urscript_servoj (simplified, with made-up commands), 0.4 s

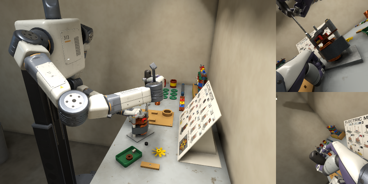R joints 54 26 -65 78 137 -53 3, 497 70 321, -71 69 -16, 70 71 -3, 26, tips 16 23 124, 24 64 126, 7 64 125, -10 43 56, -22 41 51. L joints -21 -4 -10 95 -12 2 4, 462 93 16, 63 -11 -77, -76 13 -64, 0, tips 21 -44 80, 17 -51 125, 6 -44 74, -10 -41 66, -22 -39 60. Torso joints 905. Base. Camera 668 -846 644, -22 89 -39, 97 24 -1
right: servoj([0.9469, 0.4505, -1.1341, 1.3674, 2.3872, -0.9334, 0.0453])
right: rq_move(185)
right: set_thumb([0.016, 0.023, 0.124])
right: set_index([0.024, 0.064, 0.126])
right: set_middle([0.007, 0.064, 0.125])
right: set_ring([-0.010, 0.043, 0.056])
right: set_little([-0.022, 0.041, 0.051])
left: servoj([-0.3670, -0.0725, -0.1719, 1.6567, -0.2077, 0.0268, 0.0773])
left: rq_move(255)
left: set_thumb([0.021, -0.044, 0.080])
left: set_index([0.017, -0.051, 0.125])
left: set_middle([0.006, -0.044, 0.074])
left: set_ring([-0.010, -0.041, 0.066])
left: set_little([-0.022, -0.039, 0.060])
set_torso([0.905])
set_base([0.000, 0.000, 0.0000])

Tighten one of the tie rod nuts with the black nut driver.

right: servoj([0.8833, 0.5586, -1.1486, 1.5745, 2.2996, -0.6258, 0.1599])
right: rq_move(226)
right: set_thumb([0.017, 0.047, 0.117])
right: set_index([0.021, 0.052, 0.121])
right: set_middle([0.006, 0.053, 0.120])
right: set_ring([-0.010, 0.044, 0.056])
right: set_little([-0.021, 0.041, 0.051])
left: servoj([-0.3487, -0.0745, -0.1656, 1.6129, -0.2086, 0.0239, 0.0759])
left: set_index([0.017, -0.050, 0.124])
left: set_little([-0.022, -0.039, 0.059])
set_torso([0.904])
set_base([0.000, 0.000, 0.0001])
